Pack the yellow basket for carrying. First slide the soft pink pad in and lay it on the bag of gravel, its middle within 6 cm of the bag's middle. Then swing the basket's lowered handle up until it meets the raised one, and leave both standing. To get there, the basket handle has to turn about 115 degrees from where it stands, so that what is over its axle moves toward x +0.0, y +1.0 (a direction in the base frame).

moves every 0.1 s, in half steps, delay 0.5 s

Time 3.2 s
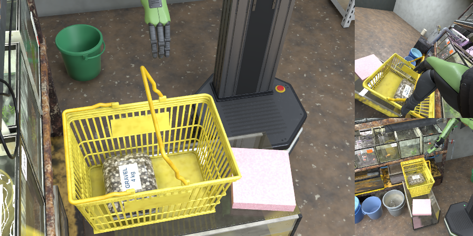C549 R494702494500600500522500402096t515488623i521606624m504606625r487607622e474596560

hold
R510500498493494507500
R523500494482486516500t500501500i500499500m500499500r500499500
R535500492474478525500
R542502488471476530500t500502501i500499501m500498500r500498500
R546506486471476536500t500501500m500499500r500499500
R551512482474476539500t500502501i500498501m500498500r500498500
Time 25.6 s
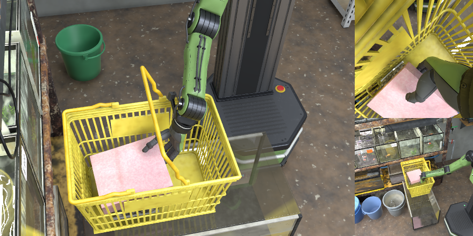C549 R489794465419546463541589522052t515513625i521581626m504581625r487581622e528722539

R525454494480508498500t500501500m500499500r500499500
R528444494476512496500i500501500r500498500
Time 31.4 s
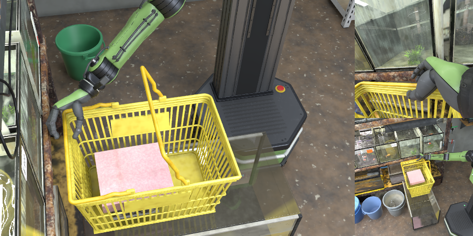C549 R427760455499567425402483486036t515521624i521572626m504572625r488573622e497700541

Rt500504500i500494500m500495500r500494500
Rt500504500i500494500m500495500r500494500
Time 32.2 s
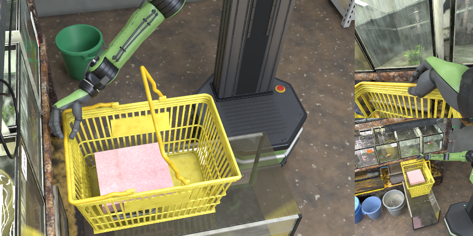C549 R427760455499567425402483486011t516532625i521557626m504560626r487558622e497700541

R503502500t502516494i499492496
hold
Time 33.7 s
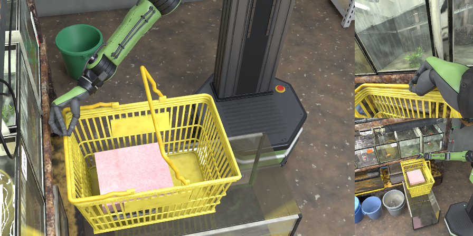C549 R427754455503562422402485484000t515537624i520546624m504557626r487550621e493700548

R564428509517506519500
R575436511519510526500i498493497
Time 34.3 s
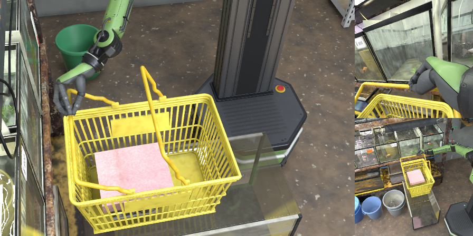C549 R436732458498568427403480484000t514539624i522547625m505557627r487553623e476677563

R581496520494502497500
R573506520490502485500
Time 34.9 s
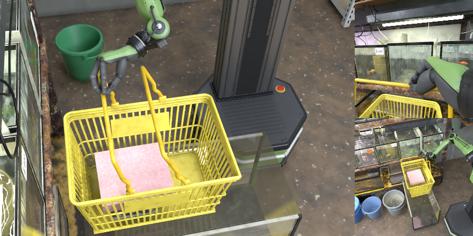C549 R462719463477568431409460491000t513539624i521548625m505558627r486555624e475655554

R516514504497500489500t503513496i499495498m500493497r500497499
R506512500t502505499i500499500m500498500r500499500
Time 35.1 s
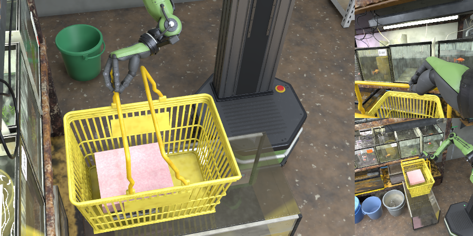C549 R470719465481566428406466494000t513538624i521548625m505558627r486553624e475657555

Rt501500500i500502501m500501500r500501500
Rt501499500i500503501m500503500r500503500
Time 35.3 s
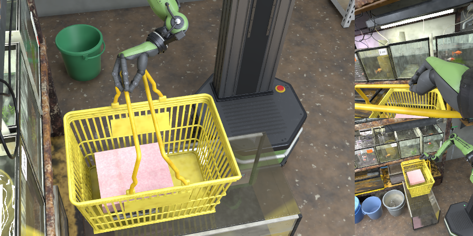C549 R475720466486564424404474496001t513537624i521547624m505558627r487552623e475659556

Rt501498499i500505500m500504499r500504500
Rt501497499i500505500m500505499r500505500
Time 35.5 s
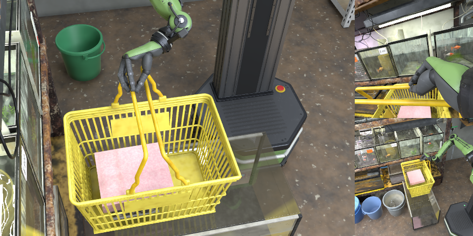C549 R477721467489563423403478496001t512536625i521546624m505558627r487552623e475660557

R491504497t502490499i501520500m500509499r501514499
Rt502490499i500522500m500505499r501514500
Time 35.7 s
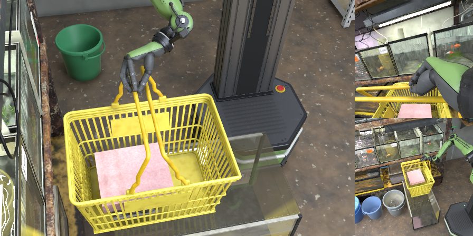C549 R478721467489563423403478496003t512535625i521547624m505558628r487552623e475660557

Rt502493500i500517500r501507499
Ri500504501r500502499
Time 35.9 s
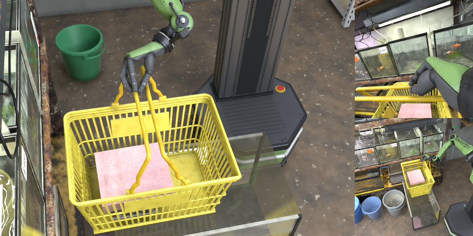C549 R478721467489563423402478496006t512533625i521548624m505561627r487554623e475661557

Rt500498501i500498501m499499500
R503492500500502500500
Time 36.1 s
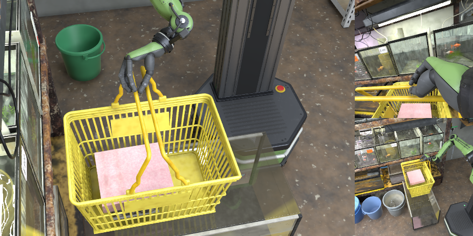C549 R478722467489564424402478496014t513530624i521554624m505565626r487559623e474661557

R507484501499502501500i500498500
R514478503496502502500
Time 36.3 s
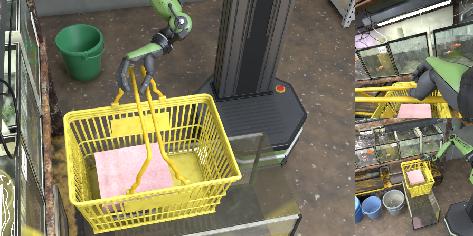C549 R477722467489564424402478496027t515526623i521569624m505567626r488568623e474661557

R518478504t499502500
R520486505497502500500t499503500
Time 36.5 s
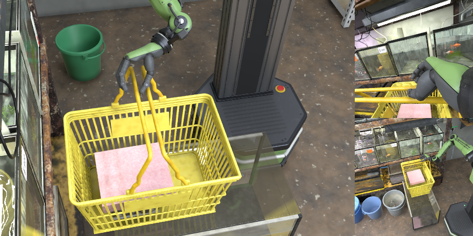C549 R477722467489564424402479496028t516525624i521568625m504567626r488567622e474661557

R520488505497500500500t499500500i500503500m500503500r500503500
R510478507496504504500t500499500
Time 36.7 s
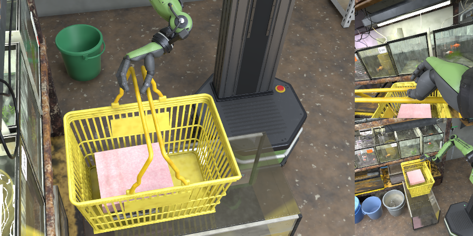C549 R478721467488563424402478497028t516524624i521567625m504566626r488567622e474662558

R502466507496510510500t500497500i500504500m500504500r500504500
R493456513499514516500t500490500i500511500m500511500r500510500
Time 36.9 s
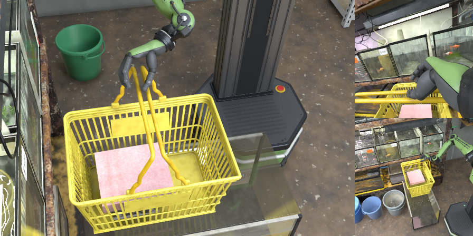C549 R480718467488562423403478498027t515524624i521566625m504566626r488567622e474661557

R489450520502518521500t500497500i500503500m500504500r500503500
R485450524506520525500t500491500i500509500m500509500r500509500
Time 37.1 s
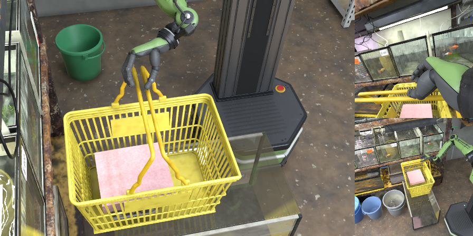C549 R481717468488562422402478498026t515526624i521567625m504567626r488568622e474661557

R485454527509518525500t500485500i500514500m500514500r500514500
R486464523510514521500t500477500i500520500m500522499r500518501
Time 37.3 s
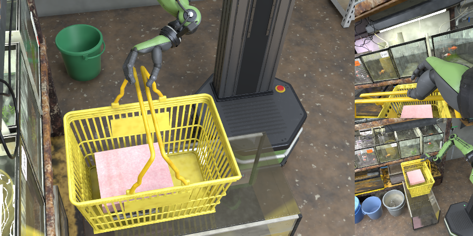C549 R482714468483560422403475501030t515524624i521569625m504569626r488570622e475660557

R489470517510510518500t501478499i500521500m500523500r500523500
R493486510506506511500t501483498i500514499m500517499r500515499
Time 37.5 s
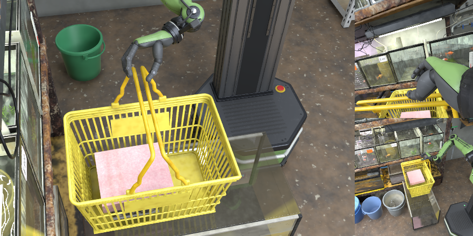C549 R480708470474559424406468507042t515519624i521576625m504576626r487576622e475661557

Rr500510499
R499500501i500503499r500505499
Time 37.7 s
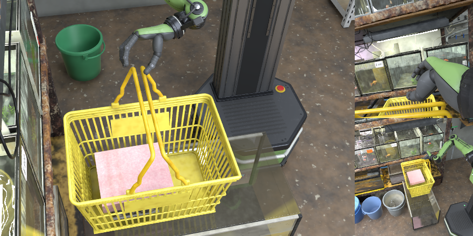C549 R478704473464559428410459512053t515513625i521582625m504582626r487582622e475661557

Rr500503500
hold
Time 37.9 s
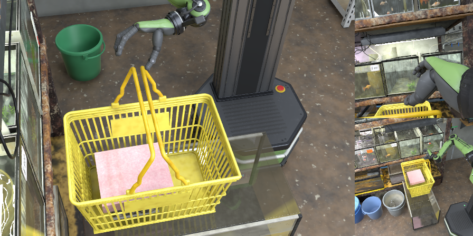C549 R477701475457559431413453514085t515497625i521597626m503597626r487596623e475660556

hold
hold
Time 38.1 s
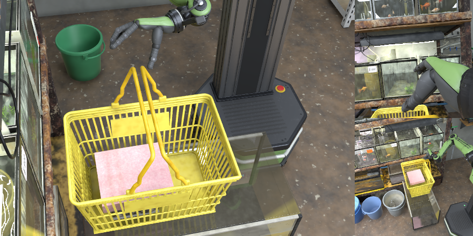C549 R476700476455559432414451514096t515489623i521600626m503605625r487604622e475659556

hold
hold
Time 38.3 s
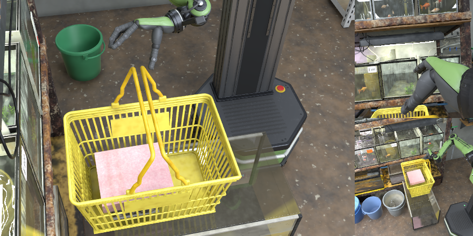C549 R476700476455558432414451515096t515488623i521603625m503606625r487607622e475659556

hold
hold
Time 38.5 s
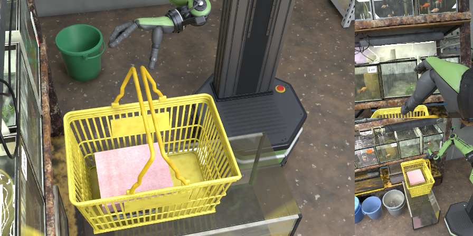C549 R476700476455558432414451515096t515488623i521605624m503606625r487607622e475659556

hold
hold
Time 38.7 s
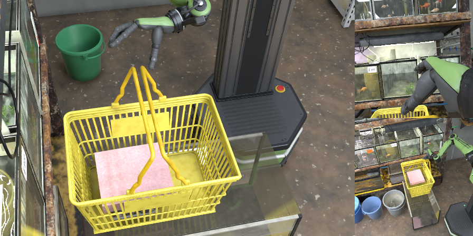C549 R476700476455558432414451515096t515488623i521605624m503606625r487607622e475659556

hold
hold
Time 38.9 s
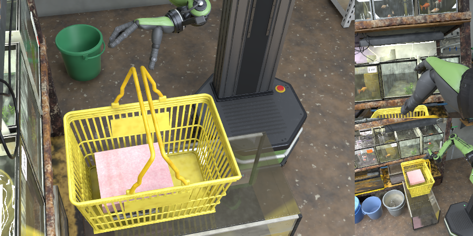C549 R476700476455558432414451515096t515488623i521605624m503606625r487607622e475659556

hold
hold
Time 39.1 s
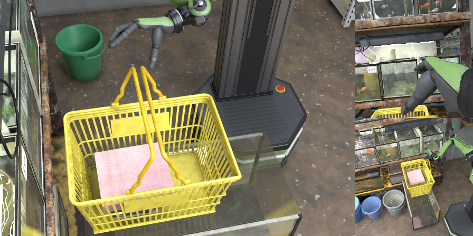C549 R476700476455558432414451515096t515488623i521605624m503606625r487607622e475659556

hold
hold
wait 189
done
